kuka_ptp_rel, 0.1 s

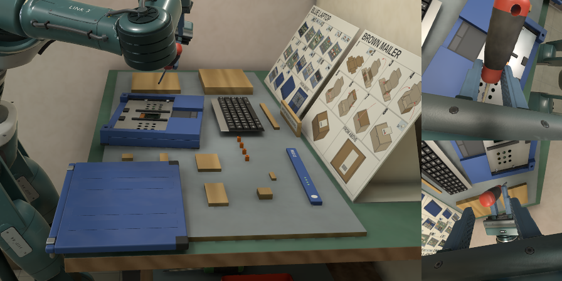R joints 82 45 -63 125 -86 75 5, 383 -49 270, 17 56 -81, -96 27 -1, 50. L joints 89 48 -95 107 -59 59 -40, 408 70 161, -17 -63 -76, -98 3 20, 27. Torso joints 417. Base. Camera 151 -1304 506, 25 90 -37, 97 -25 3

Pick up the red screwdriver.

L: PTP_REL {A1 -1.62, A2 -1.18, A3 1.54, A4 -0.37, A5 0.68, A6 -0.99, A7 -4.52}
L: GRIP(12.8)
